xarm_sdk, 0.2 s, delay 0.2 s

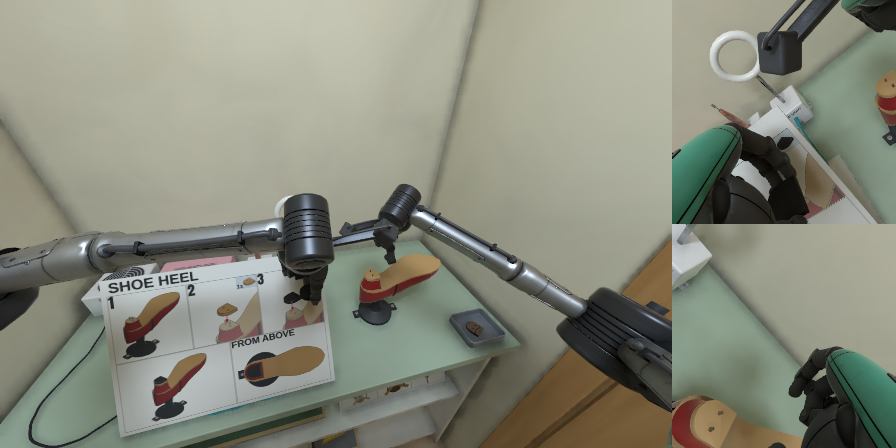R 549 -225 1056, 1 -26 -97, 100 5 0, 27, tips 16 18 106, 16 77 108, 6 44 71, -10 42 61, -22 39 56. L 413 -28 1102, 0 1 -100, -100 -7 0, 32, tips 15 -24 124, 23 -70 126, 6 -70 125, -10 -43 56, -22 -42 51. Base. Camera 107 -16 1424, 85 -15 -51, -18 -98 1
right.set_servo_cartesian([549.1, -224.8, 1055.9, -179.7, 15.1, 92.9])
right.set_gripper_position(243)
right.move_thumb(15.7, 17.7, 106.3)
right.move_index(16.0, 76.8, 107.9)
right.move_middle(6.0, 43.5, 70.6)
right.move_ring(-10.1, 41.5, 61.2)
right.move_little(-21.7, 39.2, 56.0)
left.set_servo_cartesian([413.4, -28.5, 1102.1, 180.0, 0.6, -86.0])
left.set_gripper_position(280)
left.move_thumb(14.9, -23.7, 124.3)
left.move_index(23.5, -70.2, 125.6)
left.move_middle(5.7, -70.4, 125.3)
left.move_ring(-10.2, -43.1, 55.8)
left.move_little(-22.0, -42.1, 50.8)
base.move(0.0, 0.0, 0.0)

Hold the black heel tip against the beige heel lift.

right.set_servo_cartesian([596.0, -300.6, 1103.8, -179.7, 15.1, 92.9])
right.move_thumb(15.5, 17.2, 106.1)
right.move_index(15.7, 77.0, 107.9)
right.move_middle(6.0, 43.1, 73.5)
right.move_ring(-10.1, 41.5, 63.8)
right.move_little(-21.2, 38.8, 59.3)
left.set_servo_cartesian([445.5, -124.6, 1083.4, 180.2, 0.4, -86.1])
left.set_gripper_position(147)
left.move_thumb(15.9, -35.2, 122.1)
left.move_index(22.8, -64.6, 124.5)
left.move_middle(6.1, -64.6, 123.2)
left.move_ring(-10.3, -43.3, 55.8)
left.move_little(-21.5, -41.7, 51.2)
base.move(0.0, -0.1, 0.0)
